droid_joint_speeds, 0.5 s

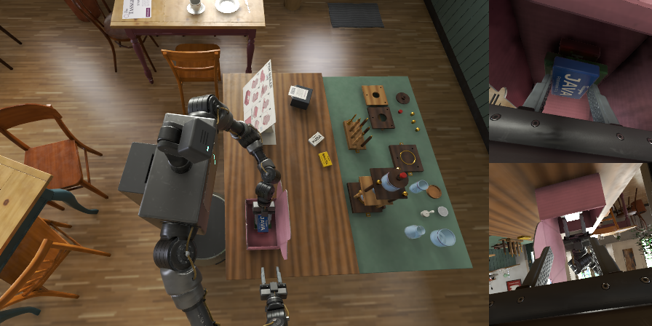R joints 46 57 -73 87 -53 37 15, 417 -266 955, -14 86 -50, -99 -16 0, 56. L joints 25 17 -60 95 -53 -39 39, 375 -29 840, 9 -55 -83, 99 15 0, 55. Torso joints 895. Base. Camera 249 -296 2249, -1 38 -92, 99 12 4

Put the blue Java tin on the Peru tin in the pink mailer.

[0.03, -0.02, 0.09, 0.11, 0.00, -0.02, 0.17, 0.78, 0.08, 0.03, 0.06, 0.25, -0.28, -0.07, 0.34, 0.36, 0.000, 0.000, 0.000, 0.000]
